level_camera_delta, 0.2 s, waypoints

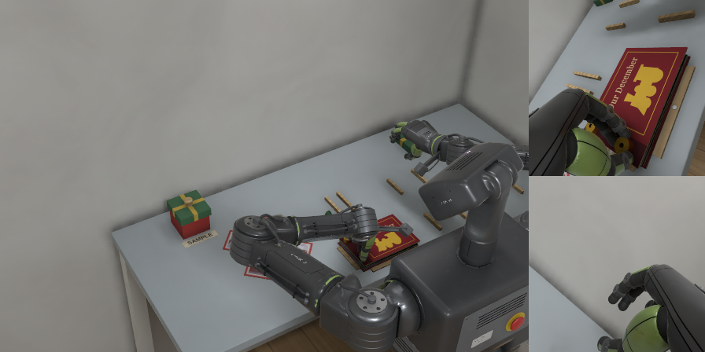R 363 1258 1617, -22 82 53, -52 -55 65, 40, tips 14 19 125, 24 75 125, 6 75 126, -10 40 66, -21 40 59. L 248 1406 1370, -1 100 -1, -12 -1 -99, 12, tips 15 -30 125, 25 -57 126, 6 -58 125, -10 -43 55, -22 -42 51. Base. Camera 2250, 0 64 77, 100 0 0

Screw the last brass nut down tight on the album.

R500500500500500500499t500500500i500500501m501500500r500500500l500500500 L500500500500535499488t503483495i497511496m500503499r500500500l501500500 B500500500
